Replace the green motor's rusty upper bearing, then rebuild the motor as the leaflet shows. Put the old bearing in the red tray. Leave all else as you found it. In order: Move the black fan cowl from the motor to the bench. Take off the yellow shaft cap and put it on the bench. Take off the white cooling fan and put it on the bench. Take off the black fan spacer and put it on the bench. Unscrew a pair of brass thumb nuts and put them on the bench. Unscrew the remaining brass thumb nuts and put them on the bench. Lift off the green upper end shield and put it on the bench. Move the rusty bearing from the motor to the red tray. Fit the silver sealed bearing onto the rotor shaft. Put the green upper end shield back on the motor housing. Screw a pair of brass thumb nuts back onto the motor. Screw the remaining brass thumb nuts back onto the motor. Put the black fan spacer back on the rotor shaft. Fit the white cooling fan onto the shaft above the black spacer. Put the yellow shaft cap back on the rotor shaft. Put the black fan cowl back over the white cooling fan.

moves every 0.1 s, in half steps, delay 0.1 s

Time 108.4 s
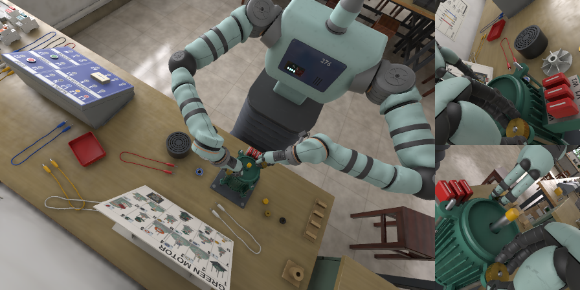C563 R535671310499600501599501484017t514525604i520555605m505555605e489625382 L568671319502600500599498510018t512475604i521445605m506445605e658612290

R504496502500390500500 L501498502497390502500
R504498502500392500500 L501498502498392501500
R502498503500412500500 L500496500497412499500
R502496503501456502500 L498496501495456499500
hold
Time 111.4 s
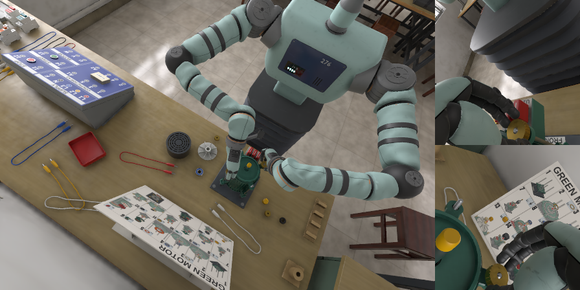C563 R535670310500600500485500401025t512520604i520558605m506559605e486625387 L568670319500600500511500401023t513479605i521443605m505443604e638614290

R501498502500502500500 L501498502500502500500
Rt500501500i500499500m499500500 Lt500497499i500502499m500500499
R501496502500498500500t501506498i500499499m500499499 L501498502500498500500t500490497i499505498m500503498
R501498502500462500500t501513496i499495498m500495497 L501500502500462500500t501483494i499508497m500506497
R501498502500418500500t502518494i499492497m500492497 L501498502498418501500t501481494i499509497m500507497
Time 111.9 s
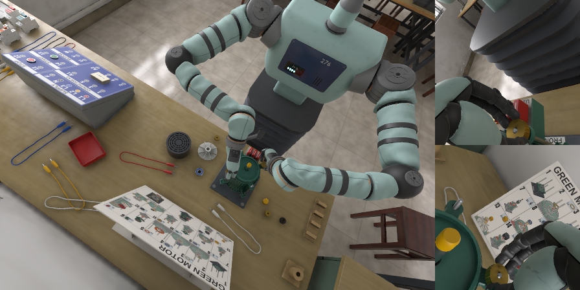C563 R535671310500600501489501401019t513523604i520555605m505556605e486624387 L568670319500600500515500401020t513477604i520445605m505444604e638614290

R501496502502398499500i499493498 L501498502498398501500m499508498
R501496502500394500500t501517495i499492498 L501498502500394500500
R500496500499394498500m500492497 L503498501498396501500
R500496500501398497500 L501498502499400503500t503483495i498509498
R500496500501398497500 L502498503501400502500e519518505
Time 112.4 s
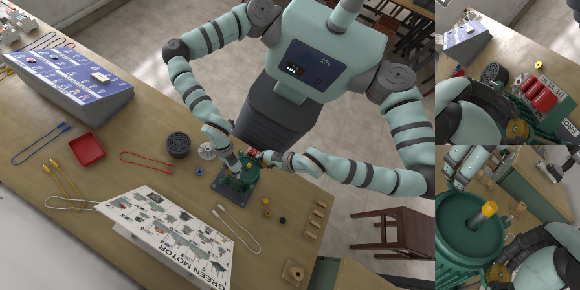C563 R535671311499600501575502434017t513525604i520555605m505555604e483621389 L568671319502600499590498456017t512475604i521446605m505445605e655609289

R500496500499394498500 L501500502501396502500
R503496501500392500500 L500500500498392501500
R504498502500392500500 L500498500498390501500
R503498501500392500500 L500498500498390501500
R501496502501392502500 L500498500497390499500
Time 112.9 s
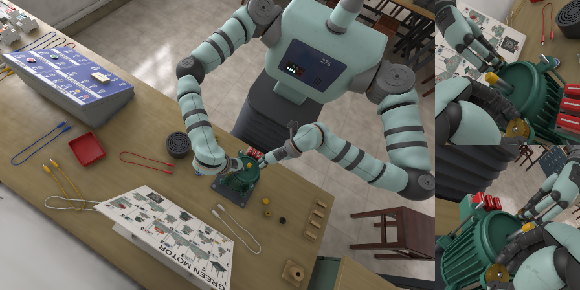C563 R535671310501600500596499530017t513524604i520554605m505555604e495622373 L568670319501600501584499554017t512475604i520446605m504445605e652617290

R502496503502420503500 L500498500496420500500
R503496501502464503500 L500498500495466499500
hold
R502496503 Lt504482494
hold
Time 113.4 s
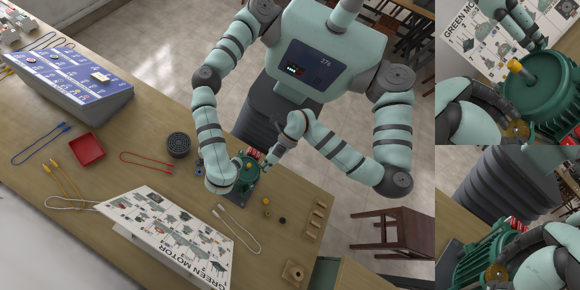C563 R535670310500600501572499570017t514524604i520554605m505554604e508619362 L568670319500600500551500586017t512476604i520446605m504446605e637619291

Rt499516495i499493498m500494498 Lt503483494m500506497
Rt500508498i500496499m500497499 Lt501492498i499504499m500503499
Rt500499500i500501500m499500500 Lt499500500i500499500m500499500
R502498503498526501500m500501500 L501498502500526500500t499501500
R501498502498572501500t500499500i500502500m500502500 L501498502502572499500t500501500i500498500m500498500
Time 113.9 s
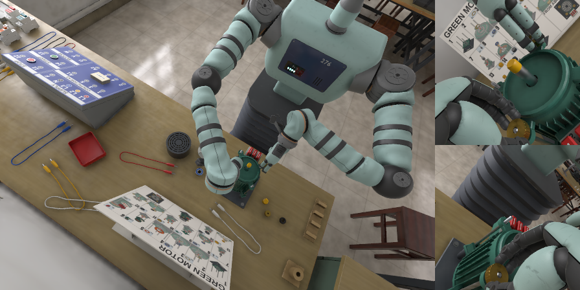C563 R535670310500600500574500567020t514523604i520555605m505555605e508619362 L568670319500600500554500584020t512477605i520445605m504445605e637619291

R499498503500600500500t500499500i500502500 L503498501499600498500t500501500i500498500m500498500
R500498504500608500500 L503498501500610500500t500502500i500498500m500498500
R500496504499608498500 L502498503500610500500m500499500
R498496504497606499500 L502496503501606502500t500501500
R498498504497604499500 L500496500503604501500
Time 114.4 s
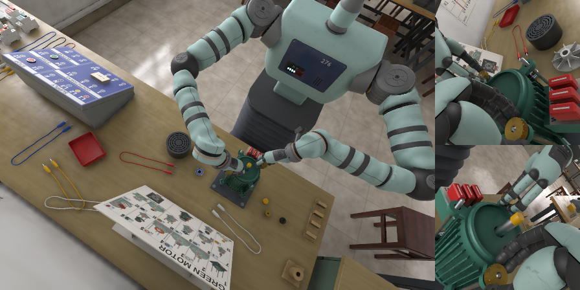C563 R535670310498600501598502479024t513521605i520557605m505557605e491623379 L568671319502600499600498505025t512480605i520442606m504442605e656615290

R499498503499602498500 L499496498503602501500
R501498502499602498500m500501500 L499496498501602502500
R502498503498606501500t500499500 L500496500503608501500
R502498503498608501500t499499500 L499496503503610501500
R503496501497610499500i500501500 L499496503503610501500
